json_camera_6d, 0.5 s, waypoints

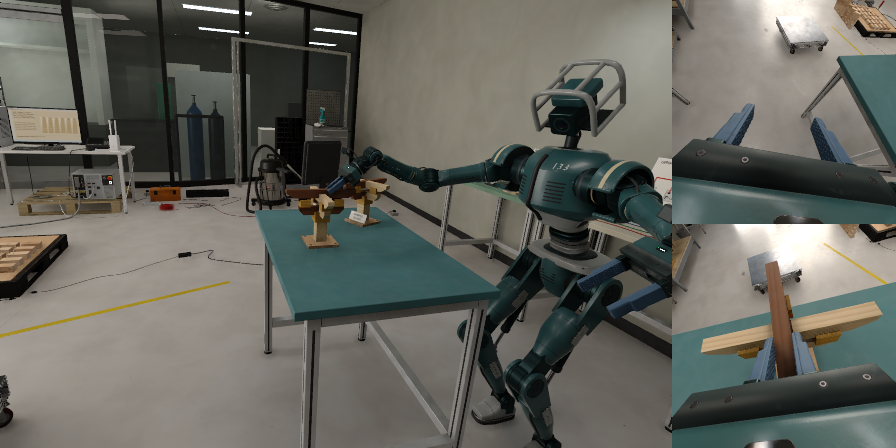R -23 -129 1466, -78 62 -4, -29 -30 91, 24. L 429 116 626, -81 53 23, 9 -29 95, 80. Base. Camera 1325, 5 -95 -30
{"right": {"position": [-0.023, -0.129, 1.466], "rotation": [-0.553, -0.724, -0.413, -0.287, -0.300, 0.910], "gripper": 0.024}, "left": {"position": [0.429, 0.116, 0.626], "rotation": [-0.575, -0.796, -0.188, 0.085, -0.287, 0.954], "gripper": 0.080}, "base": [0.000, 0.000, 0.000]}

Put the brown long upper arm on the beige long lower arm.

{"right": {"position": [-0.023, -0.118, 1.470], "rotation": [-0.551, -0.725, -0.413, -0.287, -0.300, 0.910], "gripper": 0.000}, "left": {"position": [0.429, 0.116, 0.626], "rotation": [-0.575, -0.796, -0.188, 0.085, -0.287, 0.954], "gripper": 0.080}, "base": [0.000, 0.000, 0.000]}
